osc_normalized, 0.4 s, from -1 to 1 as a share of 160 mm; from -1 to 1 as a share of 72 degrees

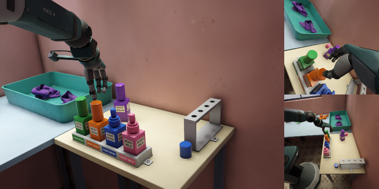R 534 243 980, -1 0 -100, 90 43 -1, 44, tips 15 17 125, 24 76 125, 6 77 126. Base. Camera 7 -395 1269, 71 61 -35, 63 -78 -7

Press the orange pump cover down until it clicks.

[-0.136, -0.066, -0.052, 0.000, 0.000, 0.000, 0.07, 0.000, 0.000, 0.000, 0.000, 0.000, 0.000, 0.000, 0.000, 0.000, 0.000, 0.000, 0.000]
